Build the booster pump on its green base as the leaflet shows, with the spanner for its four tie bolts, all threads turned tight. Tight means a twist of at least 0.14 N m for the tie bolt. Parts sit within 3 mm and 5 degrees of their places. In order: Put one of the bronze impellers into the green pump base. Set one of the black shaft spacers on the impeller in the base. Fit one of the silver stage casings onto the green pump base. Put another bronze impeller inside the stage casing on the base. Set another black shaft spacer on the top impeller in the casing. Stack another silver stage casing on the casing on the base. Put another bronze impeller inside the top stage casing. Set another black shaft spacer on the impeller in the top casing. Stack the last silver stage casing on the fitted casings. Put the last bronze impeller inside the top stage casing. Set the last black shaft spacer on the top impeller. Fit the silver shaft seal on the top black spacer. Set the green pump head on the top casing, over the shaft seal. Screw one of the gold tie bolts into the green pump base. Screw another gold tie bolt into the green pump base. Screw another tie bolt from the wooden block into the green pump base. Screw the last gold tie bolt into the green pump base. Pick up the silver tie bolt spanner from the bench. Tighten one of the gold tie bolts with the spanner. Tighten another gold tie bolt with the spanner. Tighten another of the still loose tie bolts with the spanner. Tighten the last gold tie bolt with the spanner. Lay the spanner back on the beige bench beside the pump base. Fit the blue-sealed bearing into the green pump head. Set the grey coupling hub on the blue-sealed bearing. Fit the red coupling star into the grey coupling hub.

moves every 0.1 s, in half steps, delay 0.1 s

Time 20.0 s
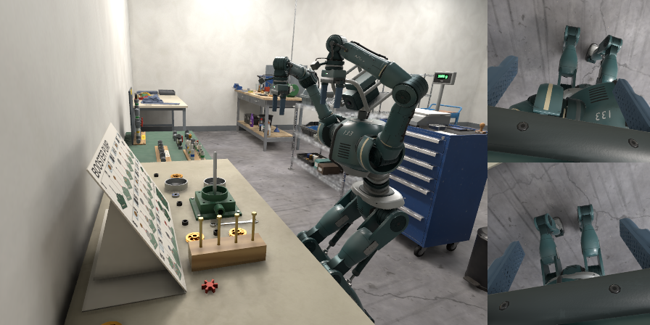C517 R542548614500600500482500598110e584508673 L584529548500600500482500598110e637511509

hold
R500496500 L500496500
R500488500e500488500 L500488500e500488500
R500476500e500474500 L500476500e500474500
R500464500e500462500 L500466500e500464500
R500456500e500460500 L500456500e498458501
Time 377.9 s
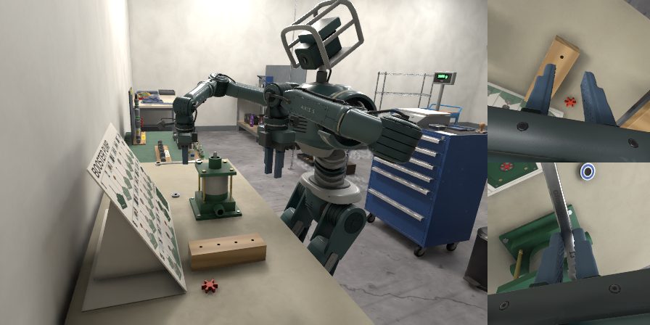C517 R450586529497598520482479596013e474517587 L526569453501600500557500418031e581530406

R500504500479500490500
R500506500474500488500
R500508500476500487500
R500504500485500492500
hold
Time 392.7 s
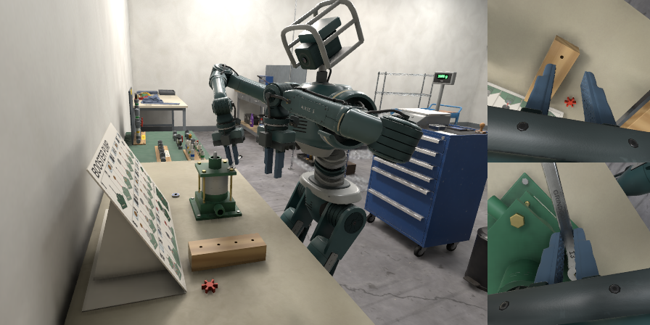C517 R496586529522597503596479479013e476507597 L526569453501600500557500418031e581530406

R503504501498500523500
R500506500498500528500
R500506500499498525500
R500504500498498514500
R500500500500500504500
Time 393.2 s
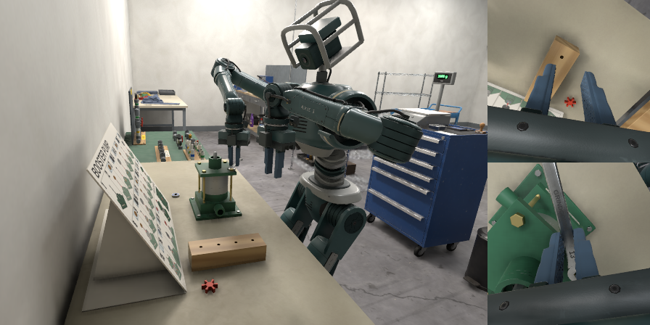C517 R496587529502600501598498480013e478502594 L526569453501600500557500418031e581530406

hold
hold
R506502499500516500500
R513502496500532500500
R519500493500544500500
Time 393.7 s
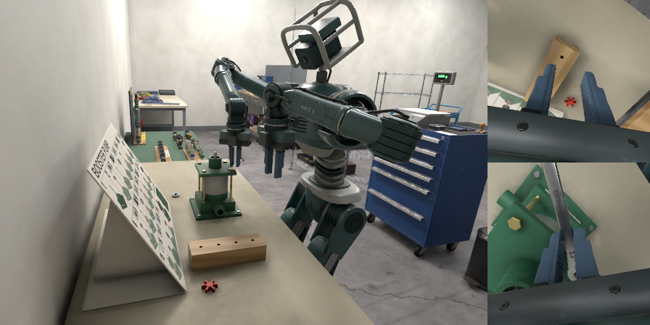C517 R497587529502600501596499472013e479501594 L526569453501600500557500418031e581530406

R520500490500550500500
R520500490500552500500
R519498488500552500500e512482479
R517498485499552498500e513482476
R516498483500554500500
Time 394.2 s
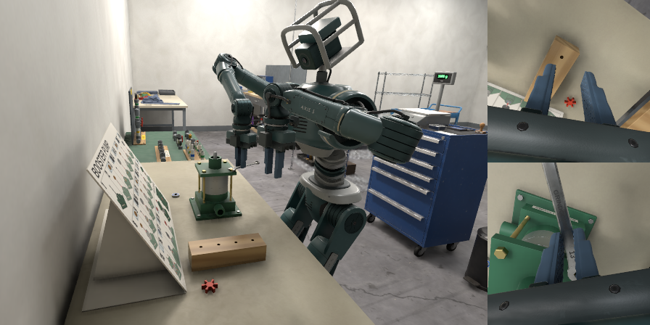C517 R503587526502600501573499432013e481497589 L526569453501600500557500418031e581530406

R515500481500554500500
R513500480500552500500
R511500481499552498500
R510500479499552498500
R507500479500552500500
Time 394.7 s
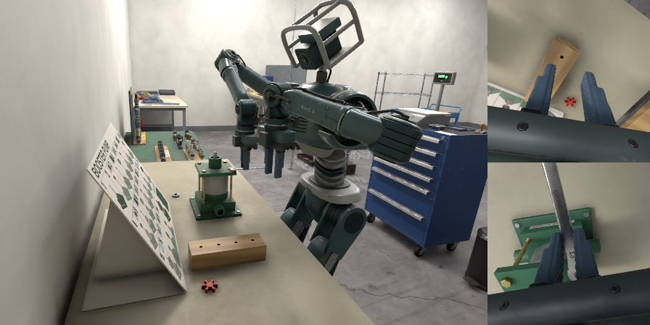C517 R506587521503600499533498405013e484493582 L526569453501600500557500418031e581530406

R505500478500554500500
R502500477500552500500
R500500478500552500500
R497500477500552500500
R496500478500552500500
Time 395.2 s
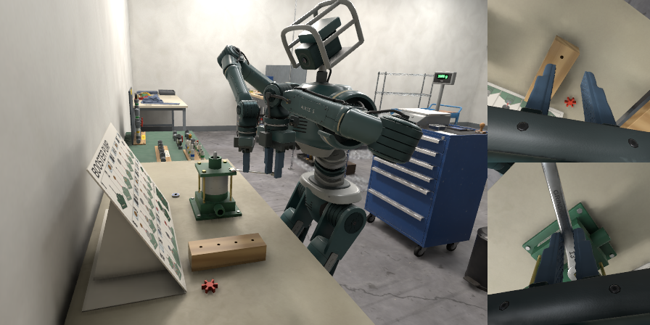C517 R507587515502600499485499401013e487490574 L526569453501600500557500418031e581530406

R495500480500546500500
R494500483500538500500
R496500488500524500500
hold
R499498498
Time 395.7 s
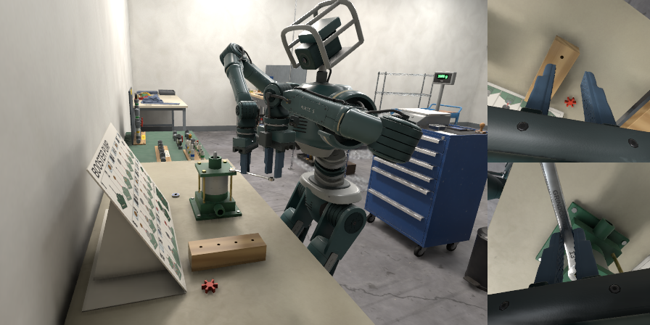C517 R506587511502600499456500410013e490489570 L526569453501600500557500418031e581530406

hold
hold
R501500502498496501500
R504500503498492501500
R508500503500492500500
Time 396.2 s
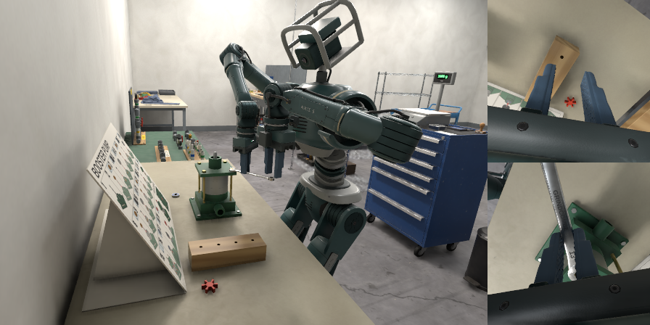C517 R506587511502600498457499410013e490489570 L526569453501600500557500418031e581530406

R513498500
hold
R504500500
hold
hold
R508500498 L500488500
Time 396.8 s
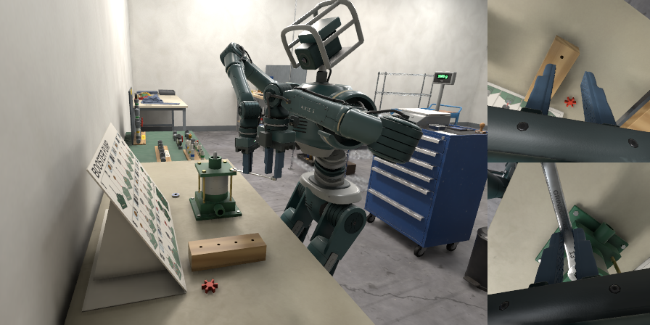C517 R508587511502600498460499408013e490488570 L526569453501600500557500418031e581530406

R514500497 L500472500
R515498499 L500456500
R513494498 L500450500
R506480499 L501456502
R502468499500494500500 L501470502
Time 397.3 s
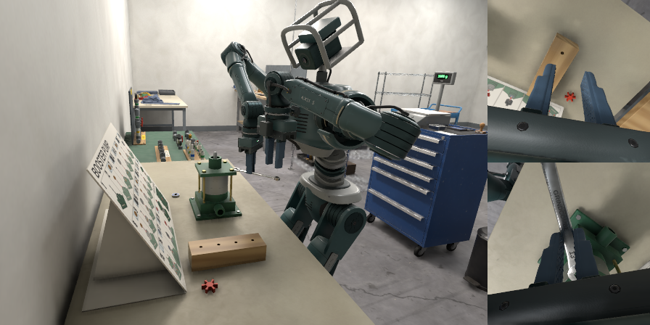C517 R511587511502600498460499408013e492488569 L526560453500600500557500418031e579528407

R497470495500470500500 L500484500
R497482490500446500500
R496492488499436498500
R496496488499434498500
R496496488500432500500
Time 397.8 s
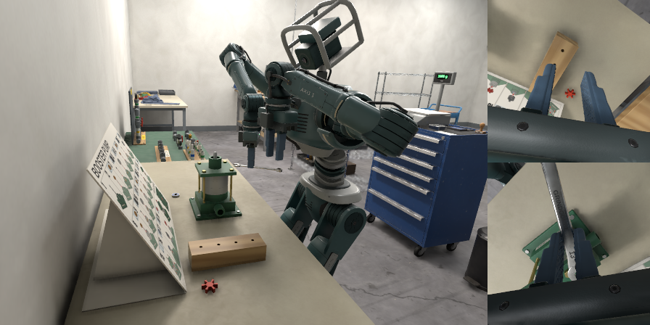C517 R511581509502600499492499400013e489490571 L526556453500600500557500418031e578527407

R497494490500432500500
R496494488500434500500
R496496488500434500500
R496498488500434500500e494516492
R497498490500434500500
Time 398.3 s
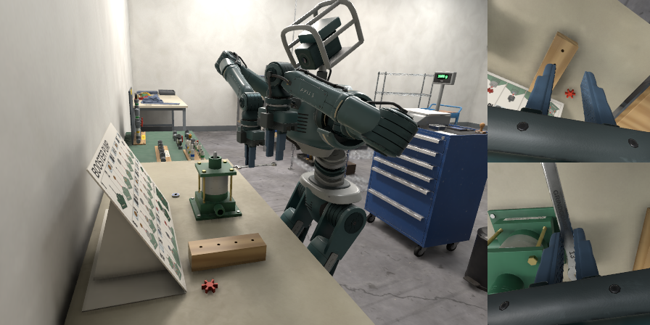C517 R510580506503600500552499415013e485496570 L526556453501600500557500418031e578527407

R497498490500432500500
R496498488500434500500
R496498488500434500500
R496498488500434500500
R497498490500432500500
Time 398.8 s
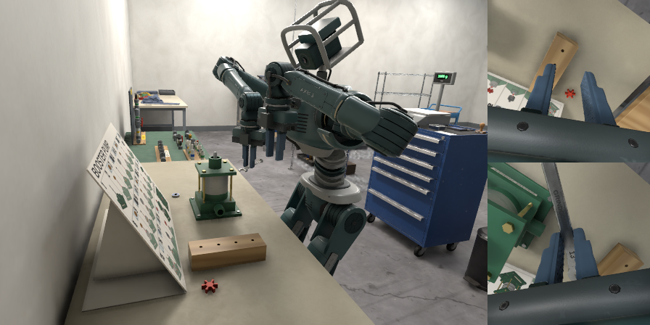C517 R509579503502600502592499461013e483501568 L526556453501600500557500418031e578527407

R496498488500432500500
R496500488500434500500
R496500488500434500500
R496500488500434500500
R496500488500434500500e500508491
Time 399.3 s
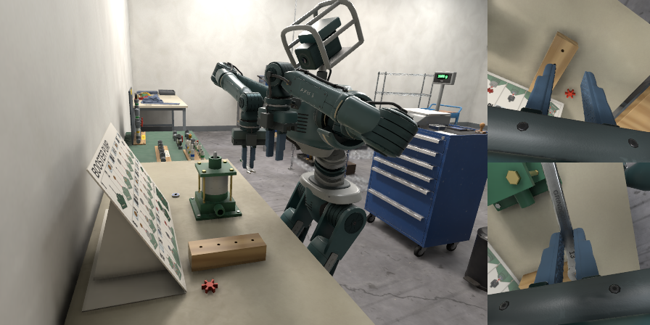C517 R508579500500600502597500523013e482507566 L526556453501600500557500418031e578527407

R496500488500432500500
R496500488500432500500
R496500488500432500500
R496500488500434500500
R498500487500434500500
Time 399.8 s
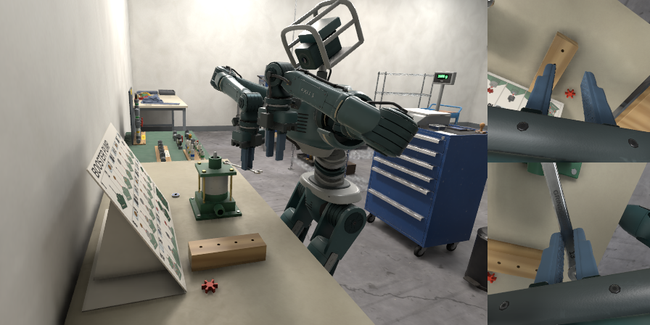C517 R507579497498600502565500576013e481510563 L526556453501600500557500418031e578527407

R496502488500434500500
R496508488500434500500
R497518490500434500500
R496536488501434502500
R497558490500438500500
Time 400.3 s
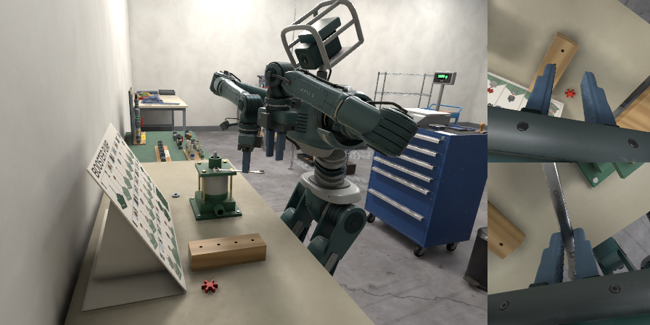C517 R506581494497600501509500600013e481515561 L526556453501600500557500418031e578527407

R498580492500454500500
R497596495500472500500
R499606498498488501500e500550487
R500606500498496501500
R502600499
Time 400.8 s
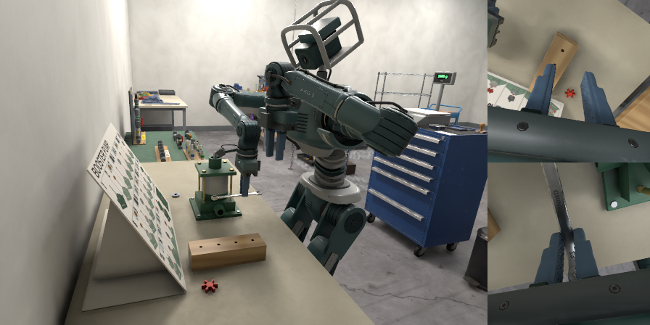C517 R505604492497600500473499596013e480528558 L526556453501600500557500418031e578526407

R502588499
R500570500
R500556500
R500538500
R500524500
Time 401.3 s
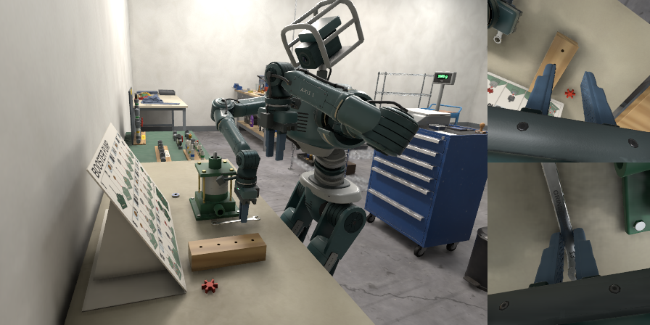C517 R506626492497600500472499596013e482540555 L526556453501600500557500418031e578526407

R500510500
hold
hold
R501502502502500499513
hold
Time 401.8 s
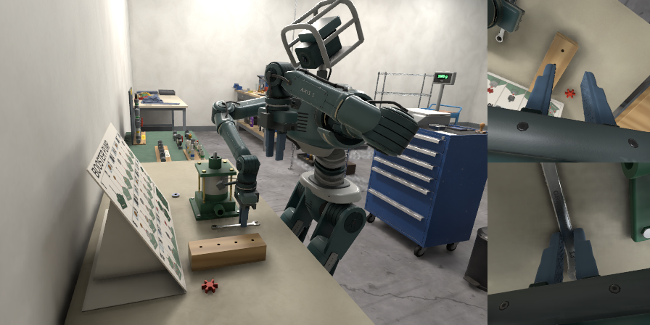C517 R506629492496600499472500596013e482542554 L526556453501600500557500418031e578526407

hold
hold
R500490500
R500474500
R492462497498500501500
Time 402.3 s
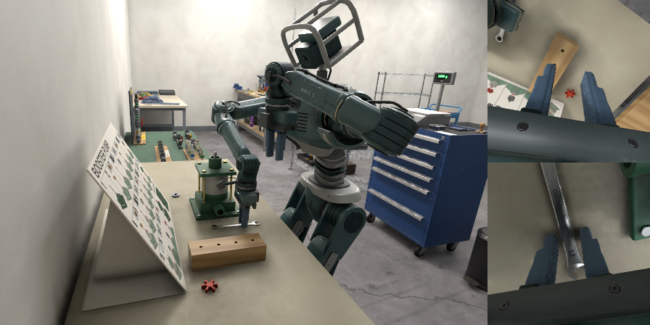C517 R506628492497600500472499596026e482542554 L526556453501600500557500418031e578526407

R480458492
R456458484
R429462473
R411466468
R405466466
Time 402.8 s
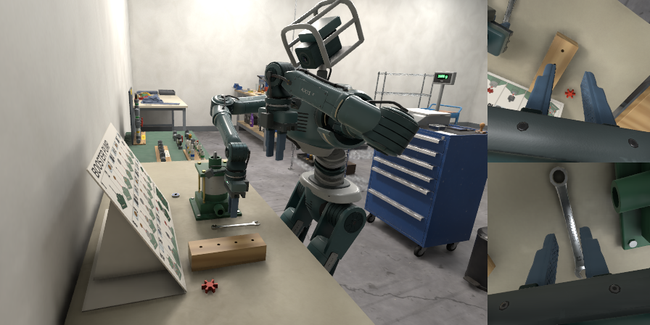C517 R494617488496600499472500596026e481536556 L526556453501600500557500418031e578526407

R403466470
R400466478
R402466495
R404466518
R413468545
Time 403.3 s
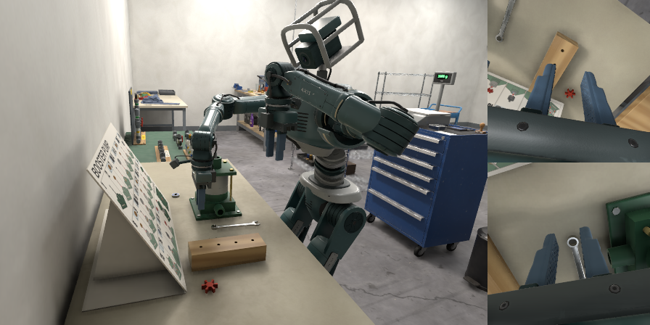C517 R467608483496600499472499596026e482535554 L526556453501600500557500418031e578526407

R425474570
R441478587
R453482595
R458484599
R460488600
